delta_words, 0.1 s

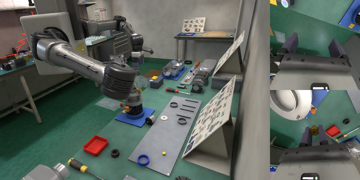R -109 427 840, 1 100 0, 36 0 -93, 23. L -9 404 1194, 0 100 0, -40 0 -92, 94. Base. Camera 637, -4 45 89, 100 8 0

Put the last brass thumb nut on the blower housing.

R right 10 up 15 away 42 cw 1 close 23 L right 0 tipaway 0
